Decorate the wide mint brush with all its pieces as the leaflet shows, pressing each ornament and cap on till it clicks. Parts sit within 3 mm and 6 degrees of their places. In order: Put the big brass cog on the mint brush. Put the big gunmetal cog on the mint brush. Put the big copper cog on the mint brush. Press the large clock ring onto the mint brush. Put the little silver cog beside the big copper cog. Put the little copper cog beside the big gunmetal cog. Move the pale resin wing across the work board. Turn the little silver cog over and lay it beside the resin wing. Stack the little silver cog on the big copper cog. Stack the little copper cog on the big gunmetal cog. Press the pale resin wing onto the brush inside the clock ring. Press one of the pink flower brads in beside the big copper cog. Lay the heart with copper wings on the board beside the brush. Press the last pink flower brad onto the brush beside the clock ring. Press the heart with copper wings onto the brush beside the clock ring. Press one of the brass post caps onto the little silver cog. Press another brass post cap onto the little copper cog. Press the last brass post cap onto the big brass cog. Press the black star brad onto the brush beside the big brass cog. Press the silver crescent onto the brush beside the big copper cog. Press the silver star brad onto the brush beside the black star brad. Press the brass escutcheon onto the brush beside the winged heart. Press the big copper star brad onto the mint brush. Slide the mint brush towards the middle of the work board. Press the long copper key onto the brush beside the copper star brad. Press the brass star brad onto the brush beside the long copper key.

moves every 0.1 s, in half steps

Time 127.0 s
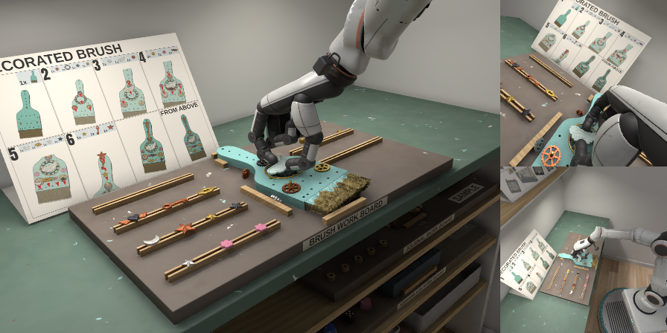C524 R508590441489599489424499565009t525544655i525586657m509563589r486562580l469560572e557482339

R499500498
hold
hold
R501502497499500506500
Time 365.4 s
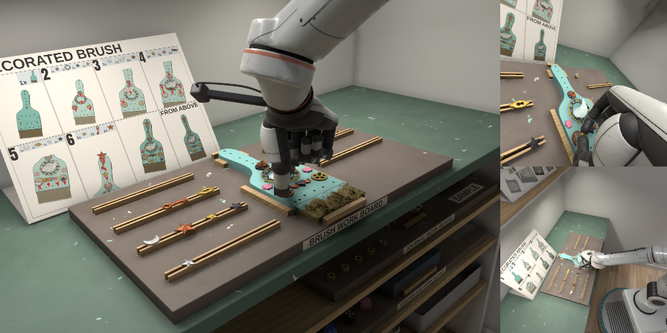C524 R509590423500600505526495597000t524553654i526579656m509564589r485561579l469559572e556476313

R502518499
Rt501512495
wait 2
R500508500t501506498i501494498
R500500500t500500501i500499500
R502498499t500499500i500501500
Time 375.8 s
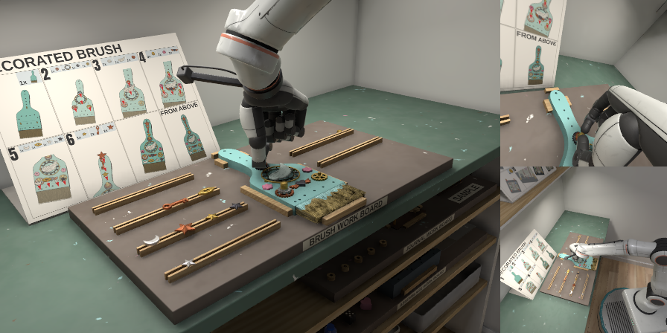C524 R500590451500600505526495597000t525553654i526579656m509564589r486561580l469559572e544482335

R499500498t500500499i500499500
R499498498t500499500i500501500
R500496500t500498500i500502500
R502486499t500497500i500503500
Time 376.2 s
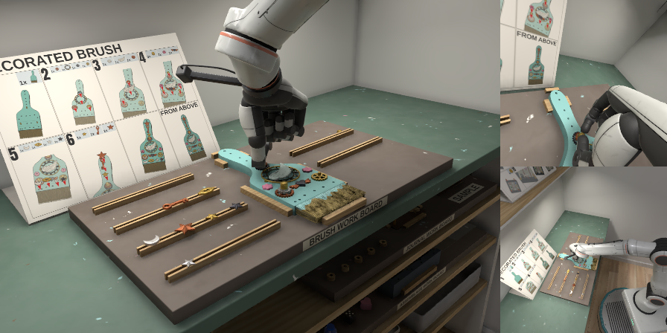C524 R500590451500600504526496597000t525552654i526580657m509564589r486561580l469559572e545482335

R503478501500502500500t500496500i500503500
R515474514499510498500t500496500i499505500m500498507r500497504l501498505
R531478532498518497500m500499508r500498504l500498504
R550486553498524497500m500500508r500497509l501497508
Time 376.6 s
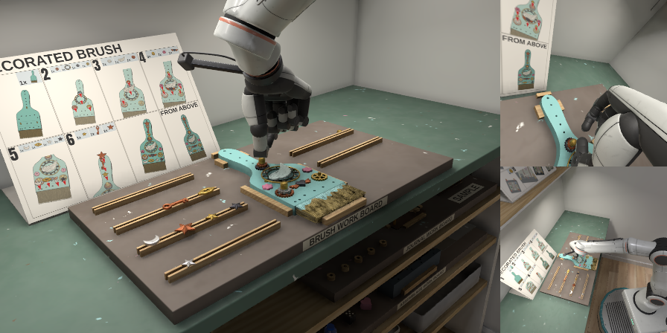C524 R504586454502600504532496595005t525548654i526586657m509562595r486559583l469557576e544483336

R562492567498524497500t500501501i499500500m500499511r500498511l501498509
R568498572497524495500t500505500i500496499m500499508r500499508l501499507
R569500574498524494500t500502500i500498500m500499506r500500505l501500504
R566502571501522494500t500503499i500497499m500500501r500500501l501500500
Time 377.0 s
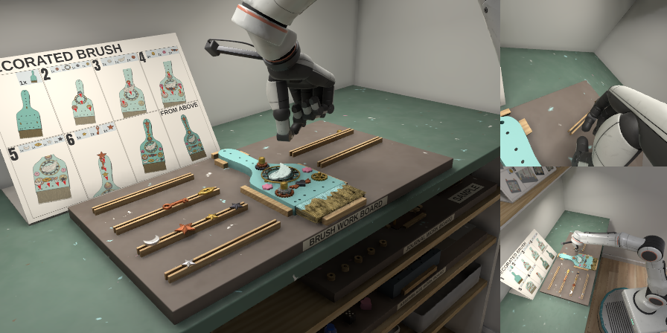C524 R518585469504600500549498587001t525551654i525584656m509562605r486557593l470555584e543489348

R567504573501522494500t500505498i501494498m500500496r500500497l501501497
R569506574499524496500t500500499i500498500m499500500r500499500l501500500
R568508572499524496500t500498501i500501501r500500501l500500501
R569508574501524494500
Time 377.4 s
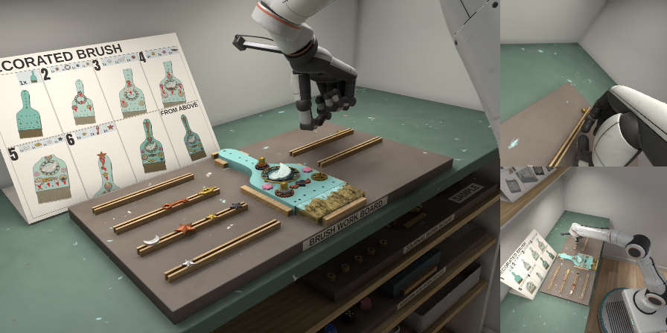C524 R533586485507600497563498577000t525552653i526582656m509561604r486557593l470555584e543499363

R567512570501524494500
R558514560498522494500
R545514549499522496500
R530512533501518494500
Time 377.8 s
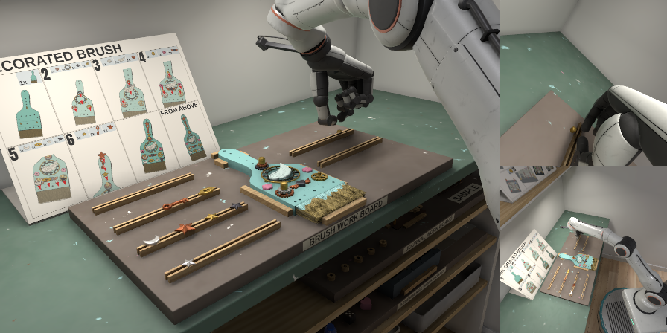C524 R545590499509599494576497565001t524550654i526583657m508561605r486557594l470556584e543515377

R518510519502512496500
R507506507
hold
hold
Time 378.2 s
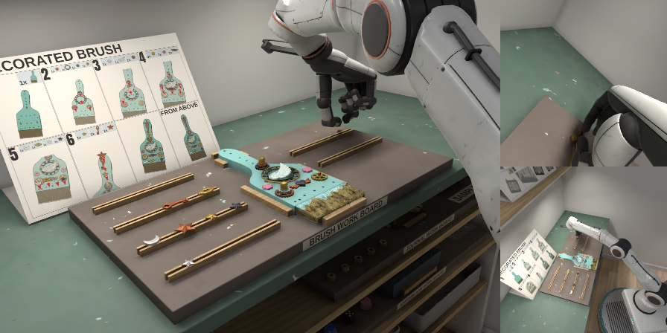C524 R548592501510599494579496561001t524550654i526583657m508561605r486557594l470556584e543521381

hold
R501498497500500500500
hold
R500502500
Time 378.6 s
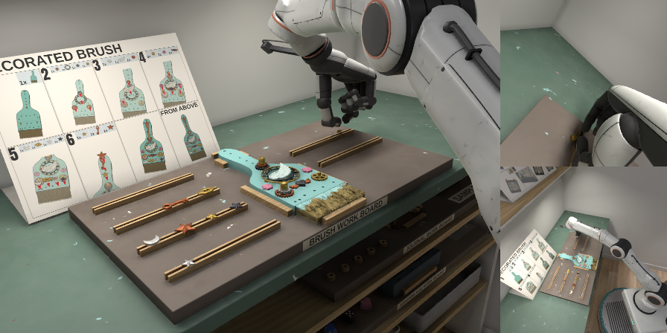C524 R548592501510599494579496561001t524550654i526583657m508561605r486557594l470556584e543521381

R498508501
R497514502
R495518503
R497516502
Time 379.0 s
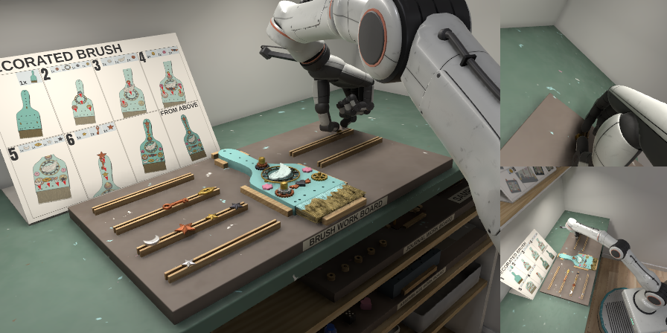C524 R547596503510599493579496561001t524550654i526583657m508561605r486557594l470556584e543523382

R500510500500500500500
R501504497
R501504497
hold
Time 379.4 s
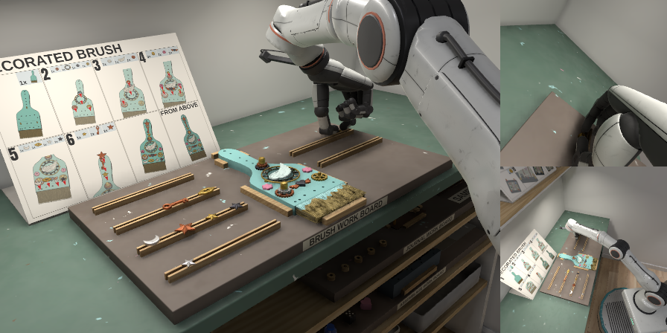C524 R547597503510599493579496561001t525550654i526583657m508561605r486557594l470556584e542524383

hold
Rt500503500i501497500
Rt500505500i501495500
hold
Rt500504500i500495500
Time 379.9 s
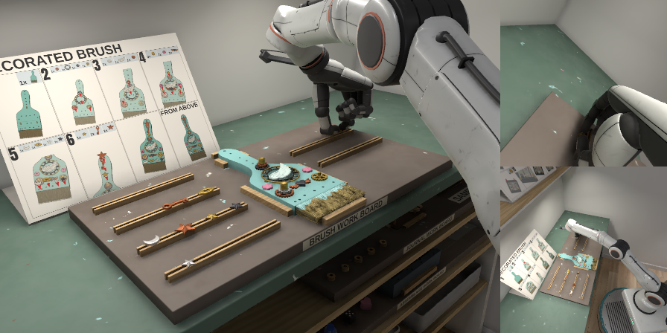C524 R547597503510599493579496561000t525553655i527580657m508561605r486557594l470556584e542524383

Rt500501499i500498498
Rt500505497i500494496m500500497r500500497l500500497
Rt501508495i501491494m501500495r500500496l501500496
Rt501505497i501494497r500500496l501501496
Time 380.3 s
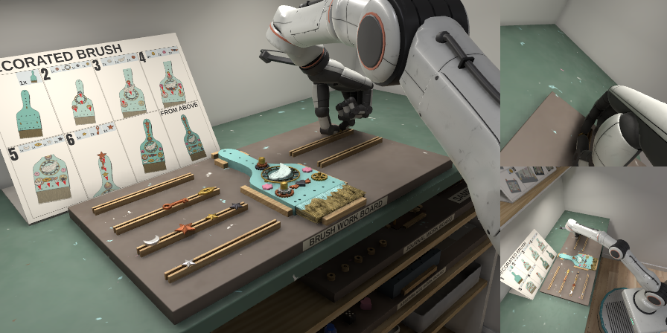C524 R547597503510599493579496561000t525553655i526580657m509562601r486557590l470556581e542524383

Rt500504498i501496498m500500495r500500496l501501496
Rm500500496r500500496l501501496
Rm500500496r500501496
Rm500500496r500501496l500501497
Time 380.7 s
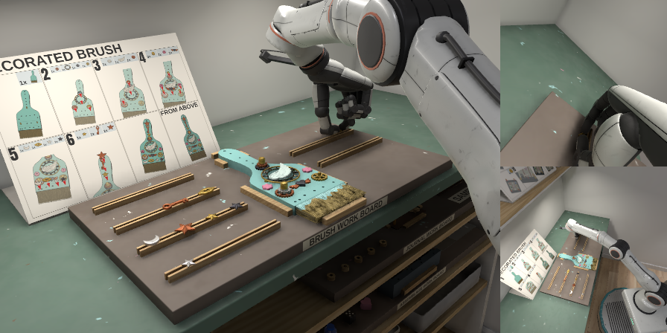C524 R547597503510599493579496561000t525553655i526580657m509562596r486558586l470557577e542524383

Rm500500496r500501496l500501497
Rm500500496r499501496l500501497
Rm500501496r499501497l500501497
hold
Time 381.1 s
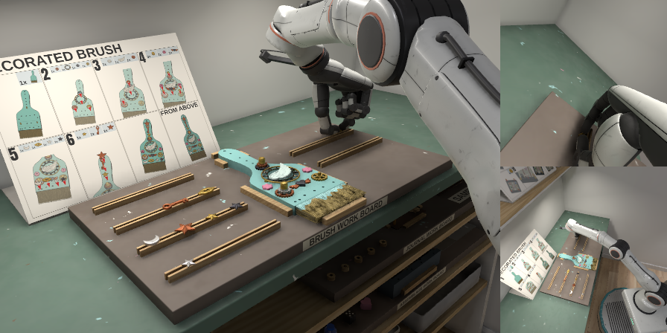C524 R547597503510599493579496561000t525553655i526580657m509562591r486558581l469559573e542524383

Rm500502498r500502498l500501498
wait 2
R501496497
R501492497
R499490498
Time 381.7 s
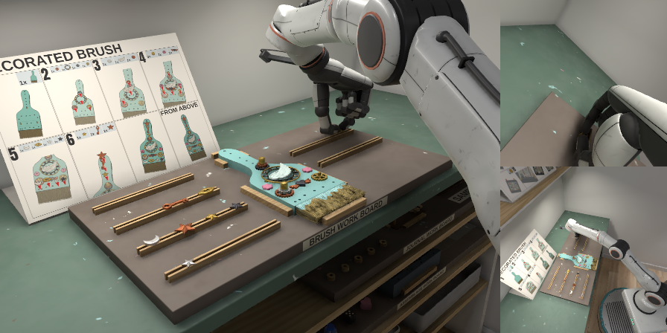C524 R547596503510599493579496561000t525553655i526580657m509564589r486560580l469559572e542524383

R500490500
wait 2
R501498497
hold
R501496497
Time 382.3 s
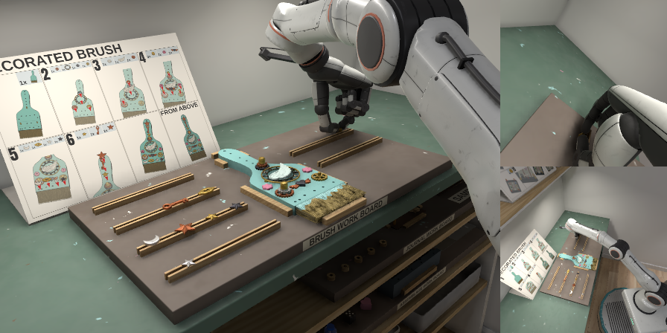C524 R547596503510599493579496561000t525553655i526580657m509564589r486560580l469559572e542524383

R501488497
R499478496
R494468480500496500500
R489466459500492500500
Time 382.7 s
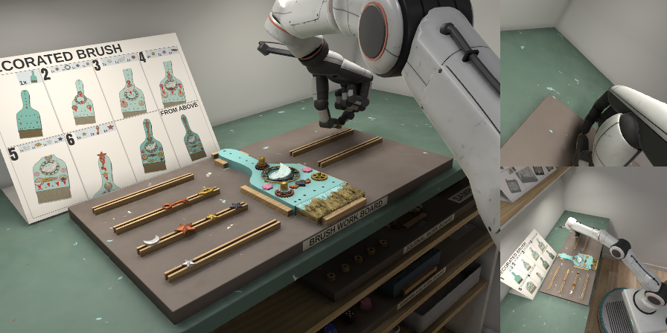C524 R546591500510599494578496562000t525553655i526580657m509564589r486560580l469559572e542521381

R482470435500492500500i501495498r499501499
R475478418500492500500t500506497i501494497
R470484407500492500500t500507496i501493496
R471486404500492500500t500508496i501492496
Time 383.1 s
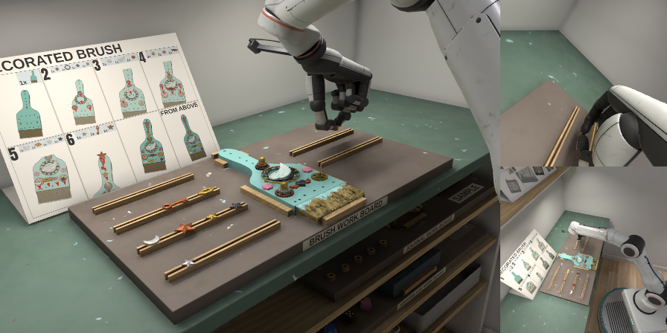C524 R540587483511599495574495567000t524553654i526580657m509564589r485561579l469559572e543502366

R471490401498492501500t501509495i502491495
R471492401497492499500t501510495i502490495
R470496402497492499500t501511495i502489494
R469498400497492499500
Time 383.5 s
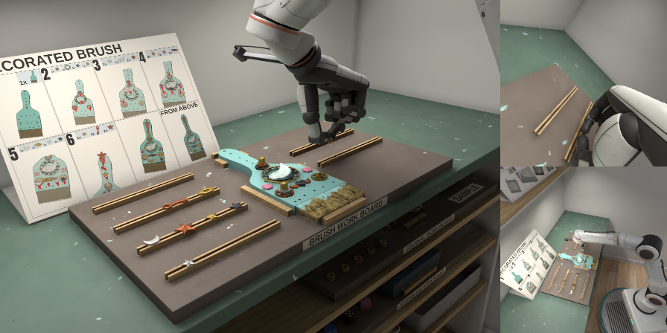C524 R534587464511599496570495571000t525553654i526580657m509564589r485561579l469559572e544489349

R471498401497492499500
R471500404497492502500
R474504416497492502500
R478506428497492499500
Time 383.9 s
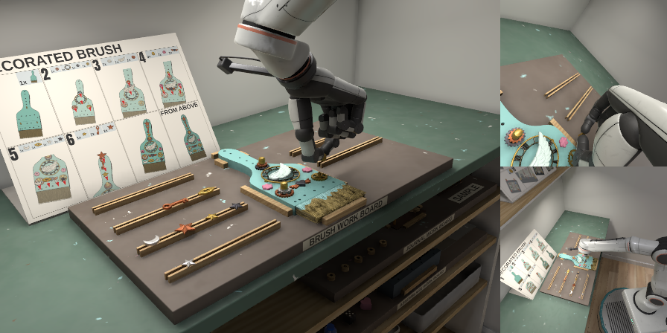C524 R528587442511599498564495576000t524553655i526580657m509564589r485561579l469559572e547482334

R485506450497494499500
R491506465
R496504483496498501500
Rt500508496i502492496m500500499
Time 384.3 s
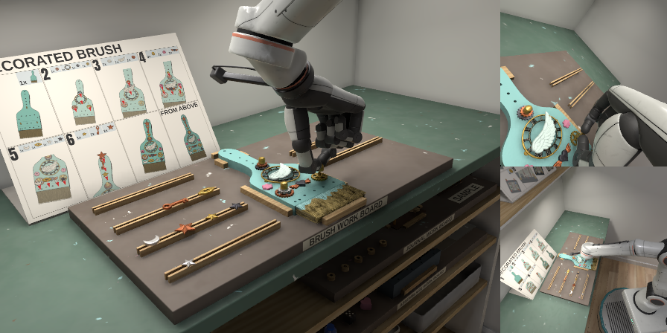C524 R526589436512599497562495578000t524553655i526580657m509564589r485561579l469559572e548480329

Rt500507496
Rt500505498i501495498
hold
hold
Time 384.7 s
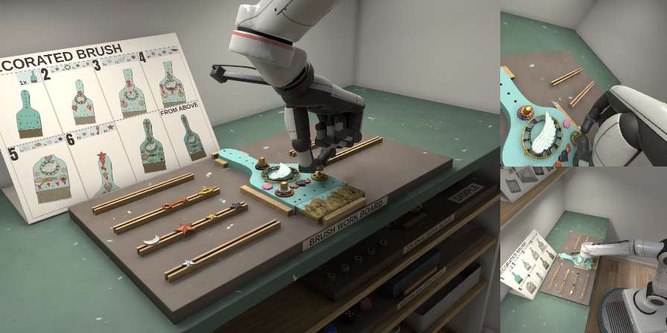C524 R526589436512599496562496578000t524553655i526580657m509564589r485561579l469559572e548480329

Ri501495497
R500500500
hold
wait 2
R500500500
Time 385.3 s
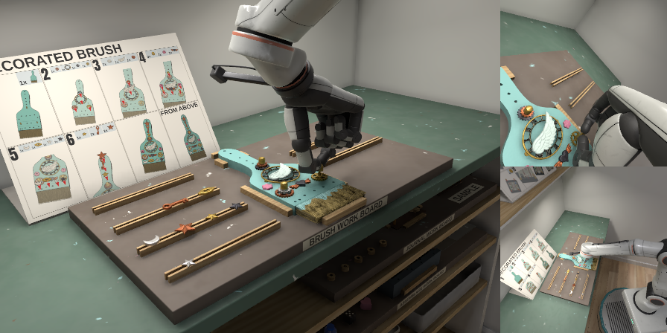C524 R526589436512599496562496578000t524553655i526580657m509564589r485561579l469559572e548480330

hold
R500502500
R500504500
R502506499
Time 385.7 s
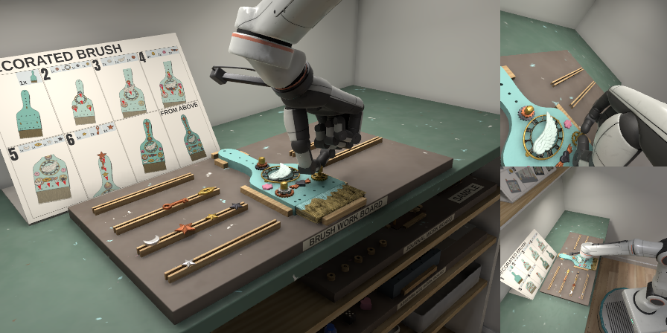C524 R525590437512599496562496578000t524553655i526580657m509564589r485561579l469559572e548480330

R502506499
R501506497
R499504498
R500502500503500501500
